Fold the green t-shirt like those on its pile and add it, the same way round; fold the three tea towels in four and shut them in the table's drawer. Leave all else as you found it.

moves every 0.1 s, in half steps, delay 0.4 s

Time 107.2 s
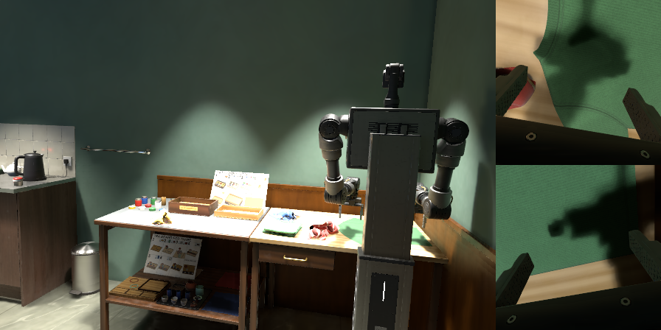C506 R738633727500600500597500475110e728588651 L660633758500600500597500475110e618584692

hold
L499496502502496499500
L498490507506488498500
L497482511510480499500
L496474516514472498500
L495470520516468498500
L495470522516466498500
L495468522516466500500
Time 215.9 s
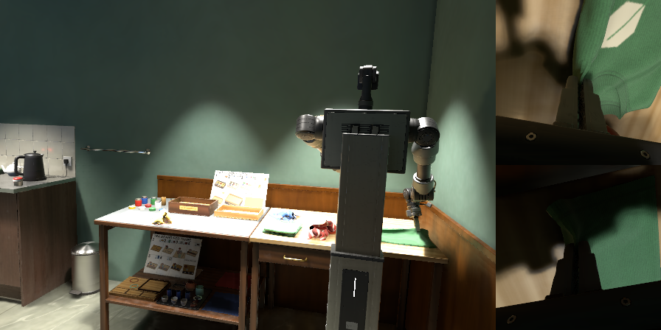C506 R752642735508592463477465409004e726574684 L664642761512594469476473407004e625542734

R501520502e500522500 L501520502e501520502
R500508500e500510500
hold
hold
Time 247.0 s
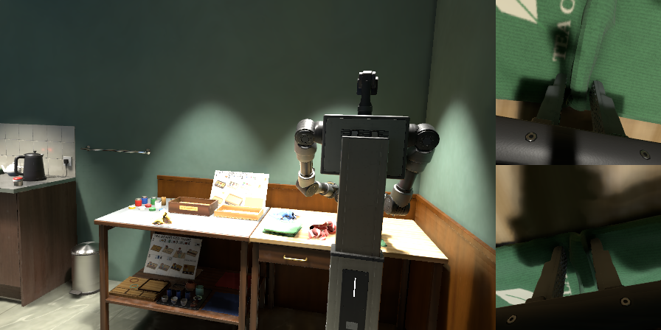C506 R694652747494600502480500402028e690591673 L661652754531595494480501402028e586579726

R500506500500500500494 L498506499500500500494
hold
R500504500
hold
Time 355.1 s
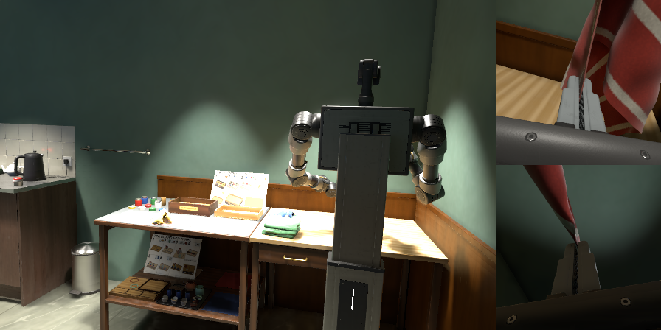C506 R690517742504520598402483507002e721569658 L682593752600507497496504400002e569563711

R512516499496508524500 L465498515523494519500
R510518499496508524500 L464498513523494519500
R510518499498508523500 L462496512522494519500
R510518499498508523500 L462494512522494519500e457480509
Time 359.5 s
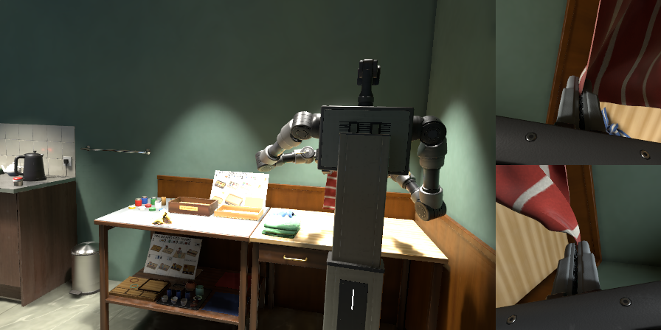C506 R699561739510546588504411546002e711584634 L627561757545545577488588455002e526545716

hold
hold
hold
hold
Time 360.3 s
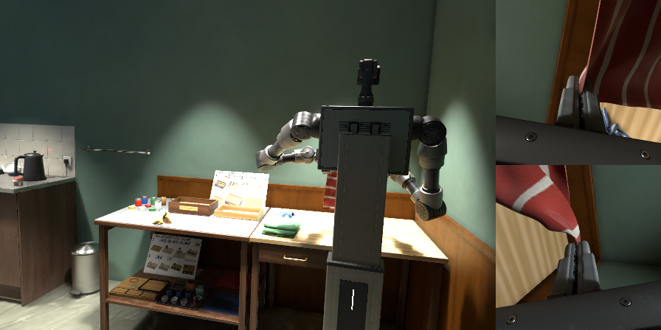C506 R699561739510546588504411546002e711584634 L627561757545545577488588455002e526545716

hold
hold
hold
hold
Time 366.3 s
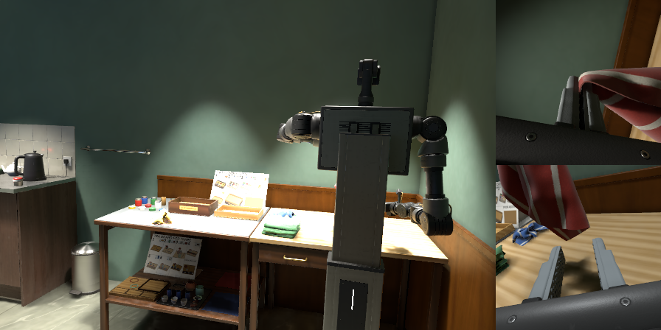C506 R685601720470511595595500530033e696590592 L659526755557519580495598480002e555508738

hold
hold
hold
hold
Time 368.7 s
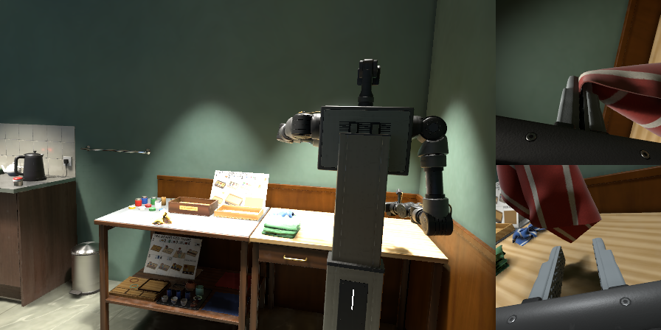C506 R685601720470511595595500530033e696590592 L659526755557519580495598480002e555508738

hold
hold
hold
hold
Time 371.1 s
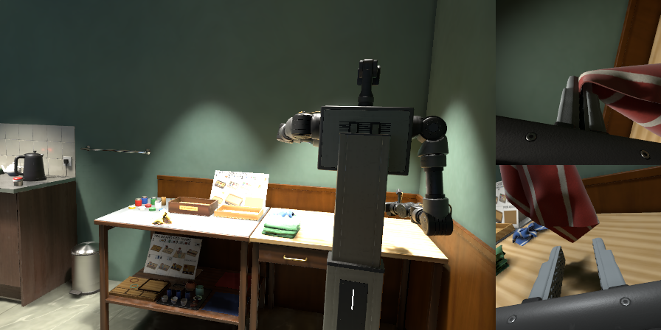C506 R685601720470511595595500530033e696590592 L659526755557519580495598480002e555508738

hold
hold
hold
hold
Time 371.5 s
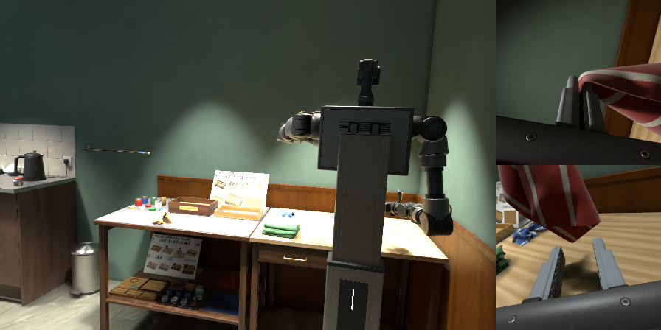C506 R685601720470511595595500530033e696590592 L659526755557519580495598480002e555508738

hold
hold
hold
L502498499497500495500
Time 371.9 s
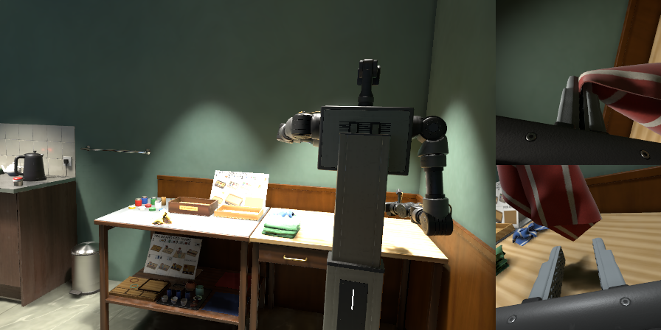C506 R685601720470511595595500530033e696590592 L659526755557519580495598480002e555508738

L502498499493498489500
L502500499490496484500
L504498499487496483500
L503500497487496481500
L501502498484496479500
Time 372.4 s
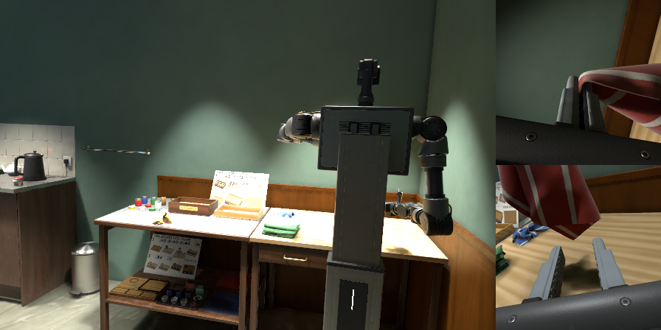C506 R685601720470511595595500530033e696590592 L659526755557519580496598479002e555508738

R500498500 L504492501486496479500
L503510497483496482500
L504496501486496479500
L503504497484496479500
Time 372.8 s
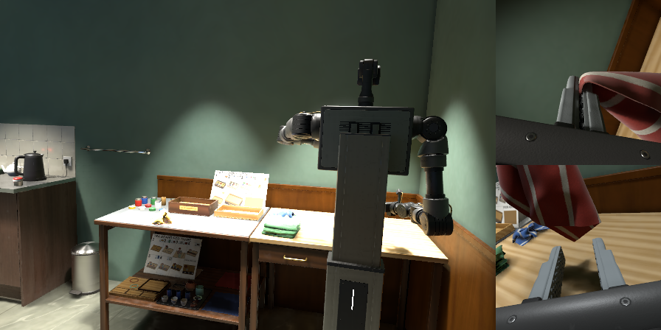C506 R685601720470511595595500530033e696590592 L660527754558520579508595470002e556509738

L504496499486496479500
L503504497485494481500
L504498499486494479500
L504500499484496479500
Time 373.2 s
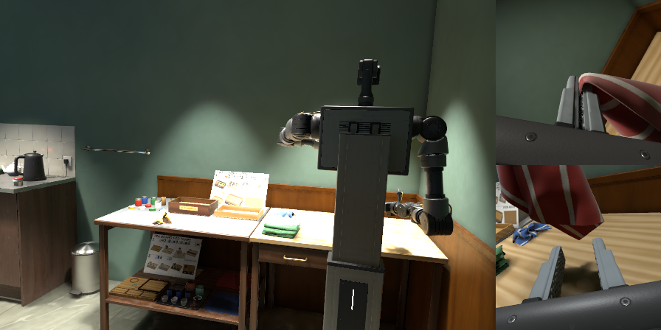C506 R685601720470511595595500530033e696590592 L660526754558520579523589461002e556513737

L504498501486496479500
L500506500484496479500
L502492501487496481500
L503506495483496482500
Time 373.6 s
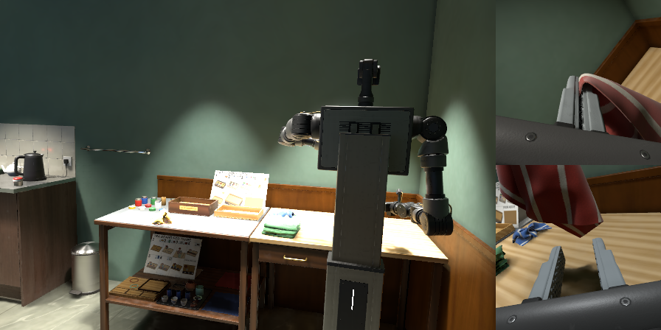C506 R685601720470511595595500530033e696590592 L661526754558520579537580453002e558511737

L502500499484494479500
L502498501486494479500
L504500499486496479500
L506500498487496481500
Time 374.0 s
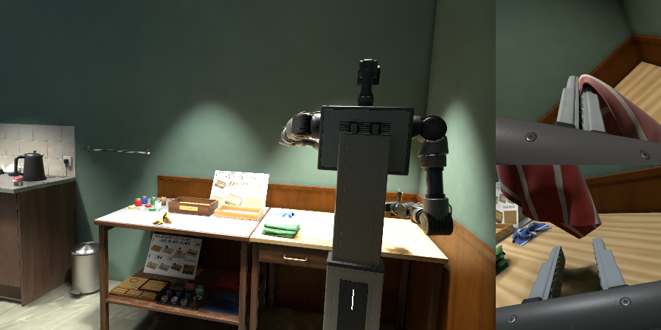C506 R685601720470511595595500530033e696590592 L662526754559519578549569446002e558515737

L503502497485496481500
L504500499484496479500
L502500499484496479500
L502498501486496479500
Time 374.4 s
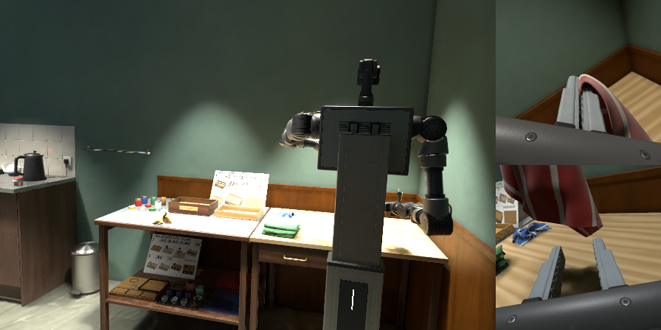C506 R685601720470511595595500530033e696590592 L663526754559519579560554442002e560514737

L504498499484496479500
L506498498484496479500
L504500499484496479500
L502496501486494479500
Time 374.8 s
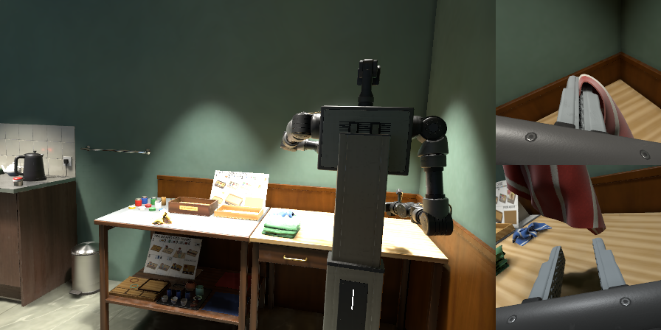C506 R685601720470511595595500530033e696590592 L663526753559519578569538438002e561519736

L504500499485494481500
L504498499487496481500
L504502499488496485500
L501498502493498489500
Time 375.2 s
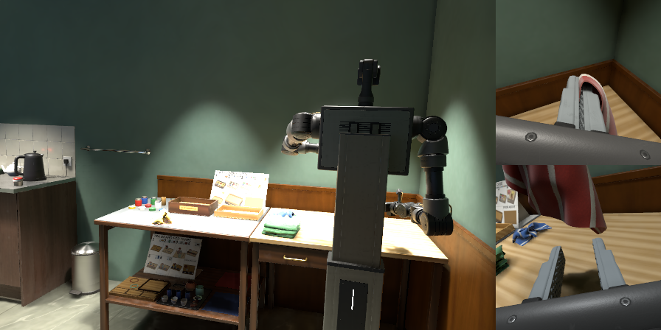C506 R685601720470511595595500530033e696590592 L664526753560519578575521437002e562525734

L500500500497498495500
hold
L500498500500500500500
hold
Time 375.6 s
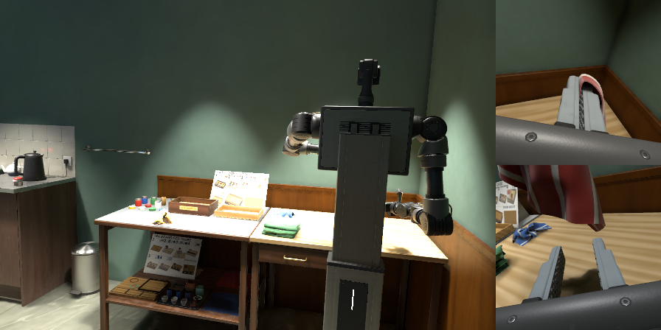C506 R685601720470511595595500530033e696590592 L665526753560519578579504438002e564525734

L500500500
hold
hold
hold
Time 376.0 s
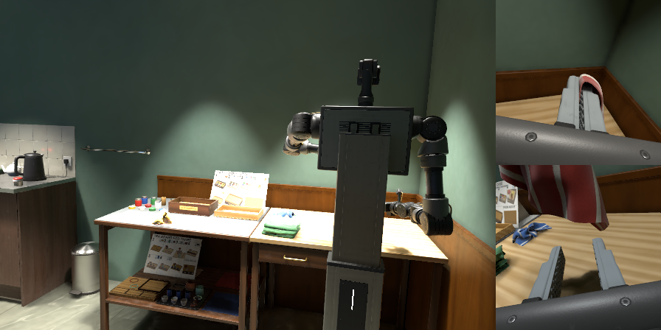C506 R685601720470511595595500530033e696590592 L665526753560519578579502439002e564525734

hold
hold
hold
hold
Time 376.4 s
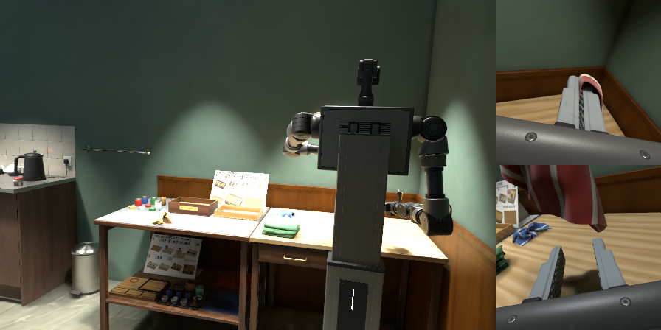C506 R685601720470511595595500530033e696590592 L665526753560519578579502439002e564526734

hold
hold
hold
hold
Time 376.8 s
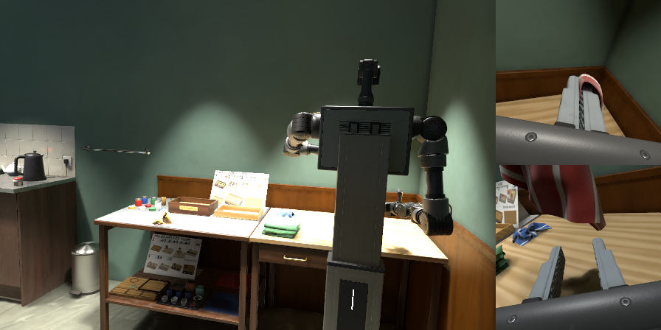C506 R685601720470511595595500530033e696590592 L665526753560519578579502439002e564526734

hold
hold
hold
hold
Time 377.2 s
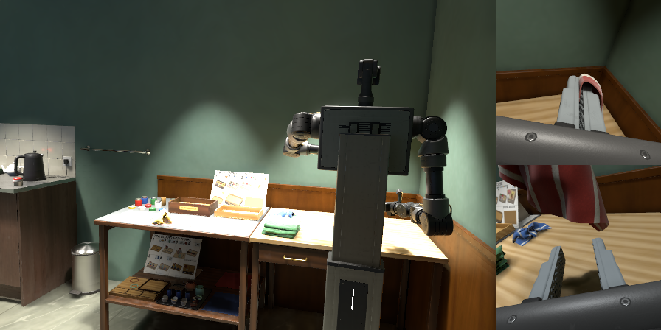C506 R685601720470511595595500530033e696590592 L665526753560519578579502439002e564526734

hold
hold
hold
hold
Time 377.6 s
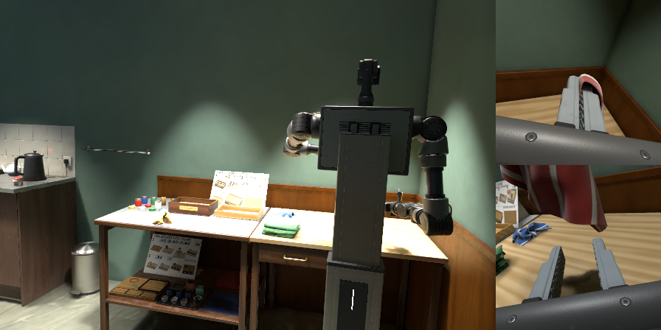C506 R685601720470511595595500530033e696590592 L665526753560519578579502439002e564526734

hold
hold
hold
hold
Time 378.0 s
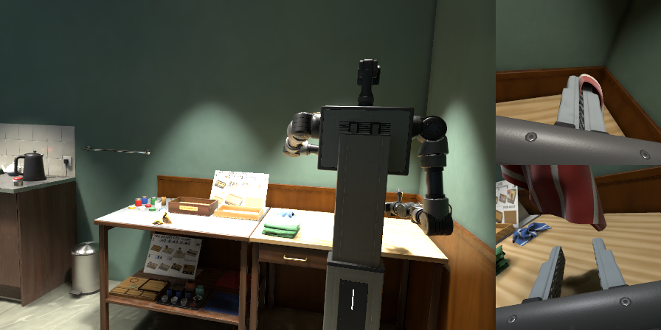C506 R685601720470511595595500530033e696590592 L665526753560519578579502439002e564526734

hold
R498500499500502500500 L504500499503500503500
R498500499500506500505 L506500498506500509500
R495500497502510499500 L508498500510498514500
R493498498502512499500 L508498498511498518500
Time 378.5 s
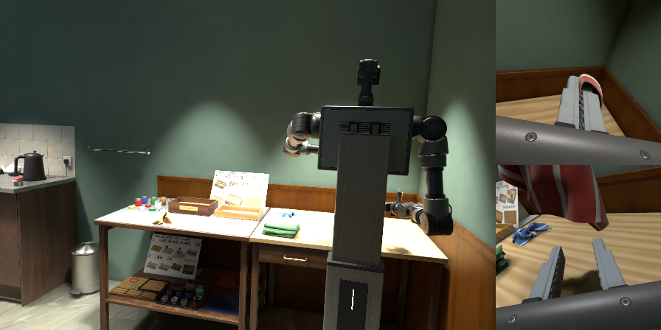C506 R685601720470511595595500530033e696590592 L665526753560519578579502439002e564526734

R495498497 L504496499507498513500
L501502498e492486502
Le480490503
hold
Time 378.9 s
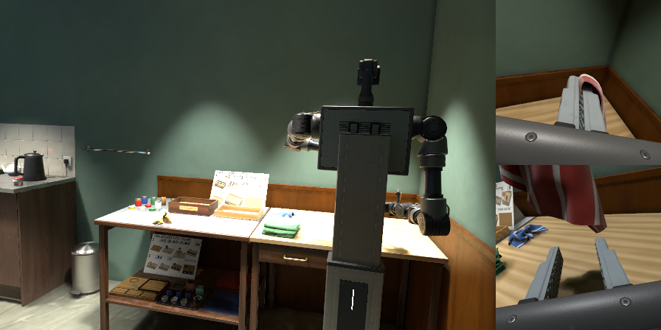C506 R684601719475510596597500525038e693590591 L667526753558519579579511440002e567518736

L497502497500502500500e482506496
L499500498e484502500
Re510500497 Le485502500
Re540496496
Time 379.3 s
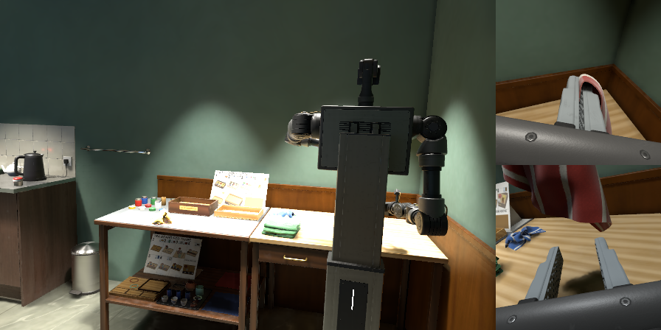C506 R684601719477510597597500523038e690590590 L667525753557519580579515441002e567511738

Re569494494
Re580490498
Re582488503
Re579486510
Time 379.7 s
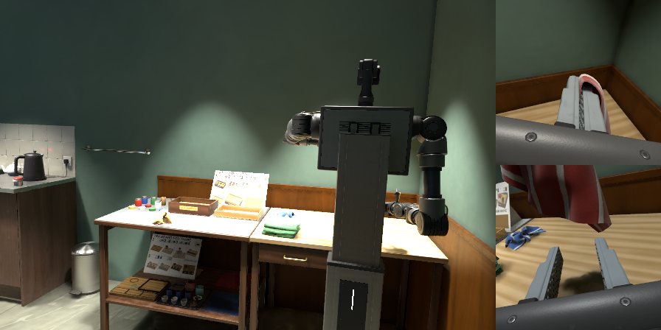C506 R683601719477510597597500523038e691590590 L667525753557519580579515440002e565511738

Re576484515
Re572482521 L498500501
Re571480527
Re566480530
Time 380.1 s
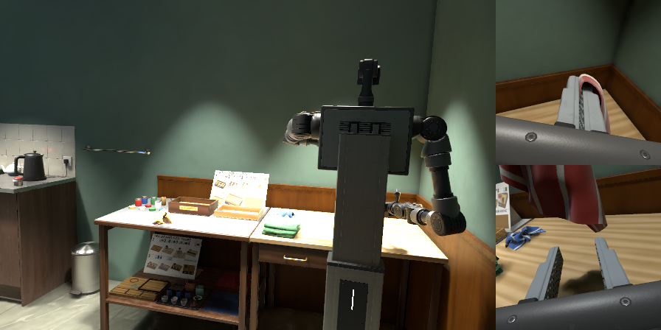C506 R684601719477510597597500523038e706588589 L667526753557519580579515440002e564511738

Re563478535
R498500501500502500500e545484530 L502500499503500503500
R496500499500508500500e510498514 L506498498507498511500
R502500499500500500500 L500500500499500498500
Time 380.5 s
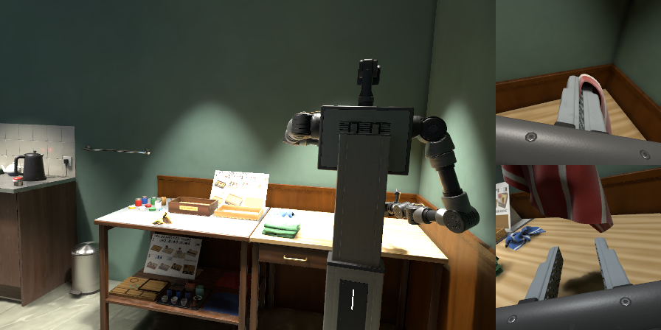C506 R684601719477510597597500523038e721584593 L667526753557519580579515440002e564511738

hold
hold
hold
hold
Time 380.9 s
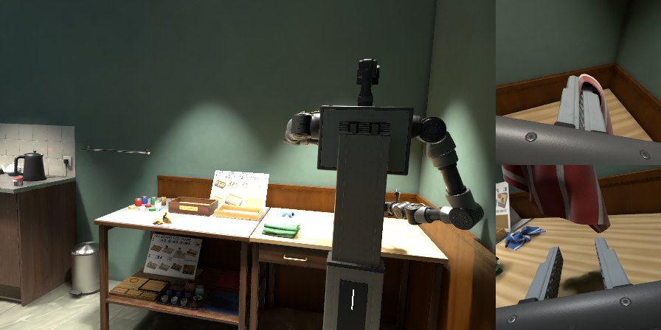C506 R683601719477510597597500523038e729582597 L667525753556519580578520441002e565510738

hold
R498500501500502500500
R495500503502506501500
R489500507507514504500
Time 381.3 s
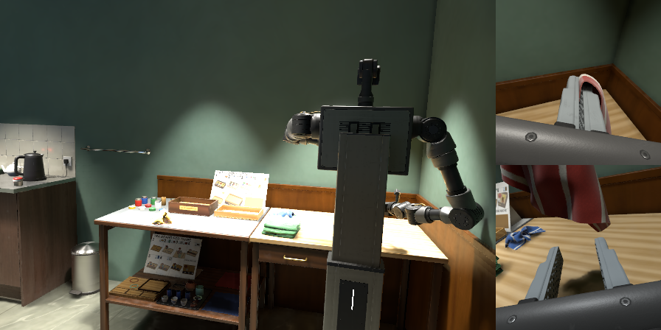C506 R683601719477510597597500523038e729582597 L667526753557519580579515440002e564509738

R483502506509524504500e430528500
R478506504509534504500e404532498
R477510498507540504500
R477514492502544501500
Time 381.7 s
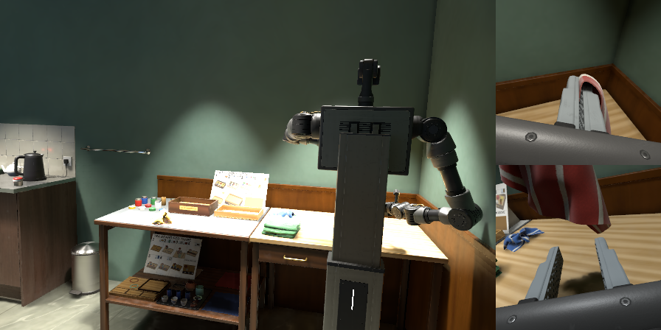C506 R683601720480509597598500520038e727582597 L667526753557519580579515440002e564509738

R479516483498544499500
R479516476496540499500e384508497
R481514474493534498500e403502501
R486512479493526498500
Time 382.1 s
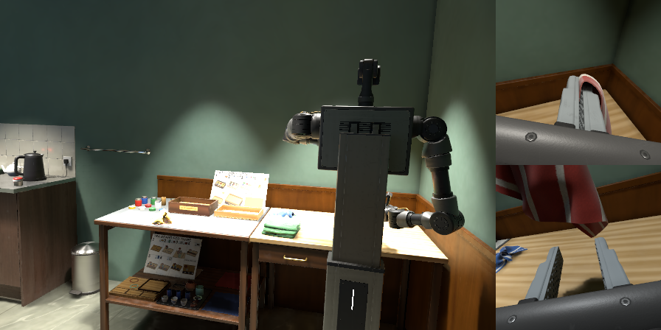C506 R679602720503503600600503496038e709588597 L667526753557519580579515440002e564509738

R493506489496514499500
hold
hold
hold
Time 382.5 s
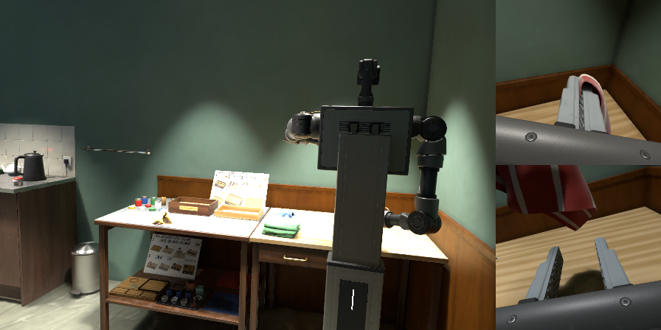C506 R675605715529506595596500471038e686591596 L667526753557519580579515440002e564509738

hold
hold
hold
hold
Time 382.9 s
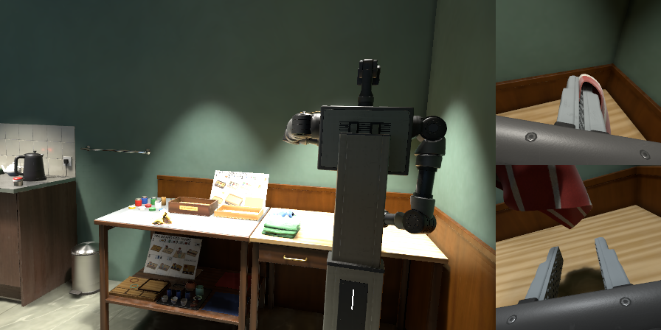C506 R674606715533507594594500467038e680590596 L667526753557519580579515440002e564509738

L502500499501500502500
L502498501503500505500
L505498503506500509500
L505496505510500516500
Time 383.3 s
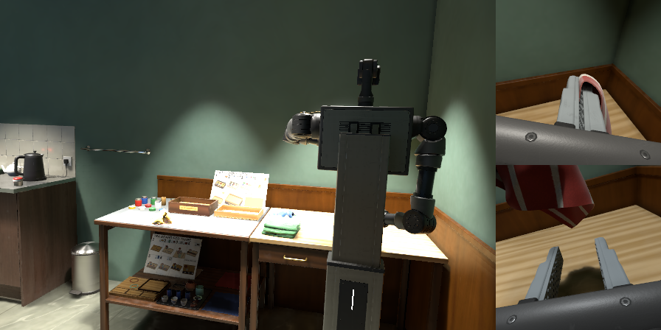C506 R674606715533507594594500467038e680590596 L667526753557519580579515440002e564509738

L507498502513500519500
L509498504514498521500
L510494506516498521500
L509502504512500524500
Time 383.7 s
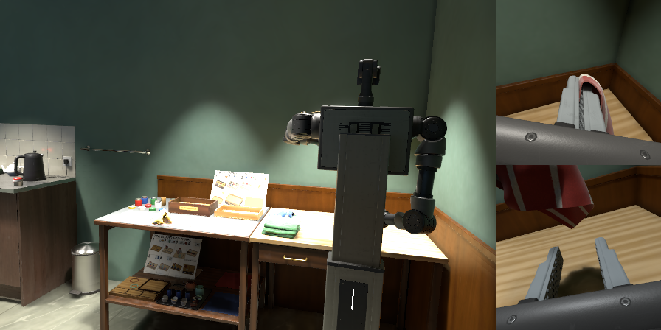C506 R674606715533507594594500467038e680590596 L667525754556519580578521440002e565510738

L507494504514500523500
L507498502512500522500
L507494504516500521500
L507498504514500523500
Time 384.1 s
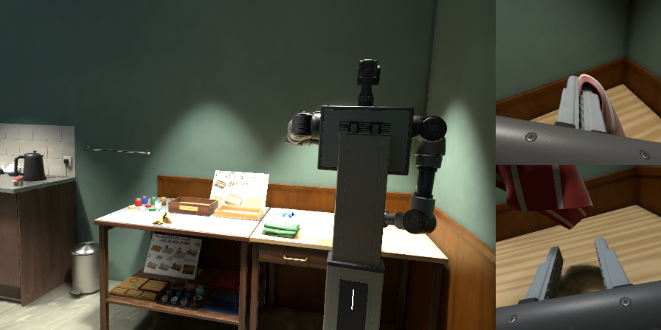C506 R674606715533507594594500467038e680590596 L669525755553519583574538444002e568511737

L509496504514498523500
L509498502512498524500
L507494502512500524500
L507496502512500522500
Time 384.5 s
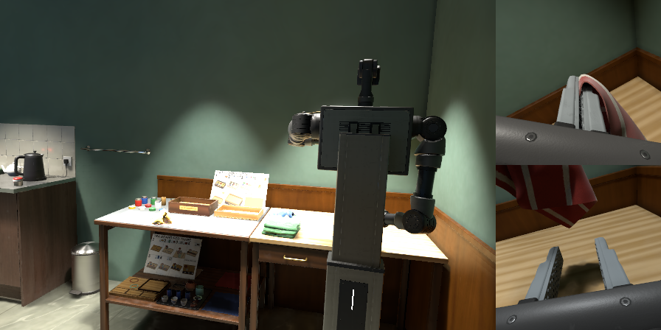C506 R674606715533507594594500467038e680590596 L671524755550519585566555449002e571512737

L507498502512500522500
L507494504512498524500
L507498502510498524500
L509496502512500524500
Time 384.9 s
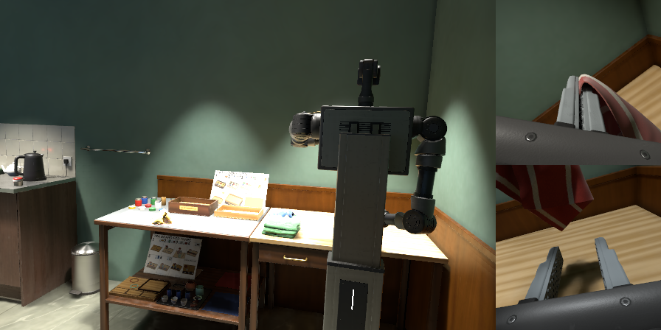C506 R674606715533507594594500467038e680590596 L672524756546519586555570455002e574514737

L507496502512500522500
L507494502510500524500
L506494500510498524500
L506498500510498524500
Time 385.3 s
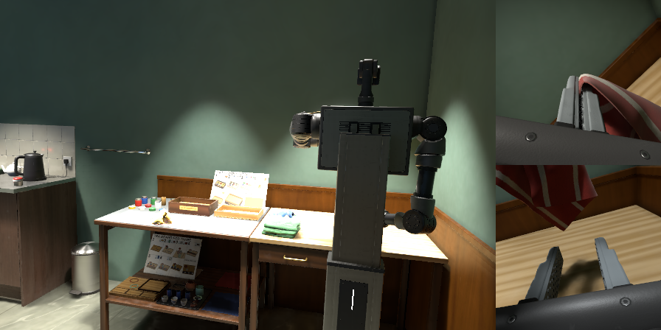C506 R674606715533507594594500467038e680590596 L674523757543519588543582462002e577515736

L506496500510500524500
L506496500509500525500
L506496500509498525500
L506496500510498522500
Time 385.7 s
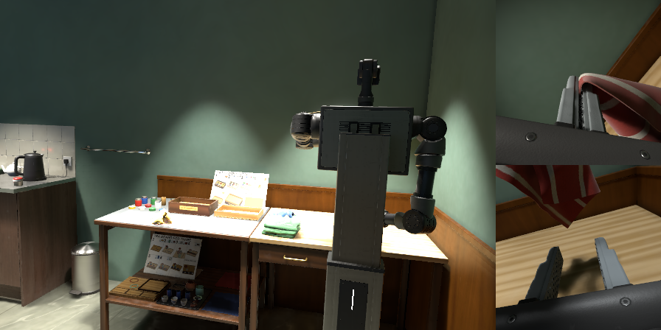C506 R674606715533507594594500467038e680590596 L675522757539519590529590469002e581516735

L506496500510500522500
L504496501507500519500
L502498499504500514500
L500498500502500508500
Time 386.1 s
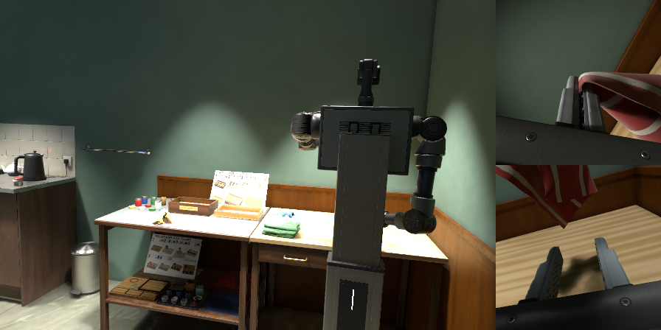C506 R674606715533507594594500467038e680590596 L677521757535520592512596475002e585517734

L500500500
hold
hold
hold
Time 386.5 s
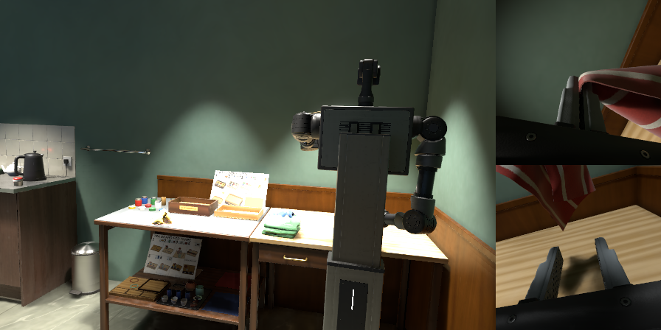C506 R674606715533507594594500467038e680590596 L678521757533519593501598479002e587518733

hold
hold
hold
hold
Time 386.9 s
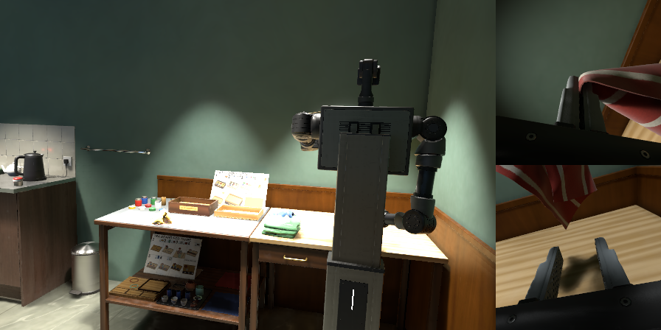C506 R674606715533507594594500467038e680590596 L678521758532520593500598479002e587518733

hold
hold
hold
hold
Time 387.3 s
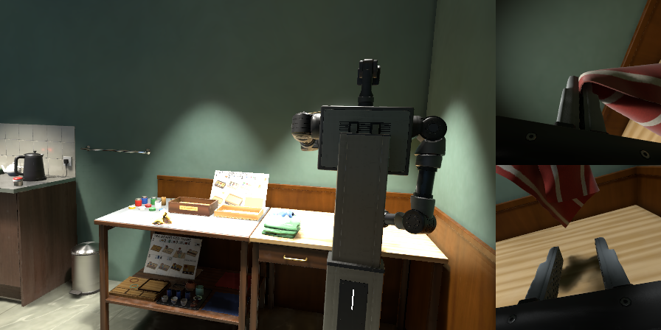C506 R674606715533507594594500467038e680590596 L678521758532520593500598479002e587518733

hold
hold
hold
hold
